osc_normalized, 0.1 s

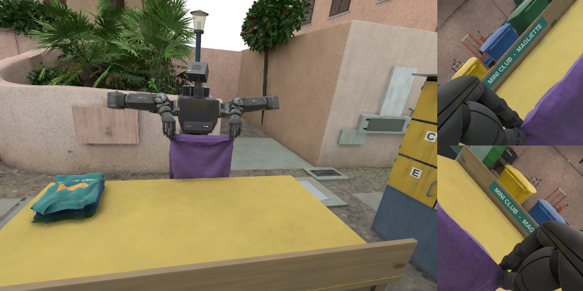R 473 -163 1020, 24 6 -97, 94 25 25, 0, tips 12 34 104, 19 43 106, 2 41 105, -11 38 102, -23 40 92. L 472 143 1020, 23 -6 -97, -94 26 -24, 0, tips 13 -30 105, 19 -42 105, 7 -42 106, -11 -38 102, -23 -40 92. Base. Camera 1503 -170 1329, -92 22 -32, 21 98 7

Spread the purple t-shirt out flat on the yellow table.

[0.000, 0.006, 0.002, 0.000, 0.000, 0.000, 1.00, 0.000, 0.000, 0.000, 0.000, 0.000, 0.000, 0.000, 0.000, 0.000, 0.000, 0.000, 0.000, 0.000, 0.000, 0.000, 0.000, 0.006, 0.000, 0.000, 0.000, 0.000, 1.00, 0.000, 0.000, 0.000, 0.000, 0.000, 0.000, 0.000, 0.000, 0.000, 0.000, 0.000, 0.000, 0.000, 0.000, 0.000, 0.016, 0.000, -0.001]
